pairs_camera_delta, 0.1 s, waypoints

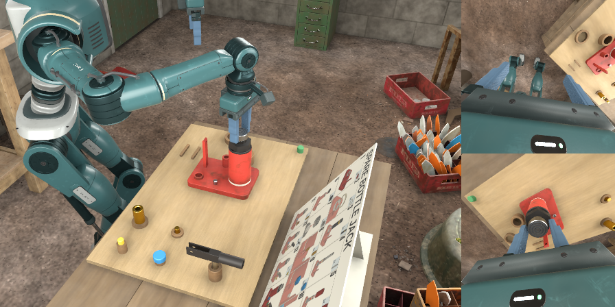R 23 -52 1130, 0 79 61, -54 52 -66, 43. L -105 -357 1348, 0 79 61, 17 60 -78, 110. Base. Camera 828, 0 -79 -61

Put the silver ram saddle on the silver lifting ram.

R: position x=+0 y=+0 z=+0 rotation rx=-0.4 ry=+0.1 rz=+0.1 grip=+4 | L: position x=+0 y=+0 z=+0 | base forward=+0 left=+0 turn_left=+0.0
